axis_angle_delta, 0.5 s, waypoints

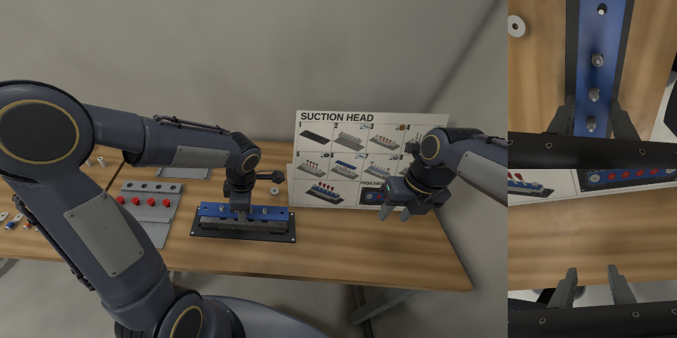R 438 -183 141, 0 0 -100, 29 -96 0, 40. L 360 179 75, 0 0 -100, -96 -29 0, 44. Base. Camera 46 28 632, 63 24 -74, 36 -93 0

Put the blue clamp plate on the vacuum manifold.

right position: 0.0 0.0 0.0; rotation: -0.25 0.61 -0.75 0.7
left position: 0.0 0.0 -1.3; rotation: 0.08 -1.00 0.01 0.1; gripper: 2.0
base: 0.0 0.0 0.0
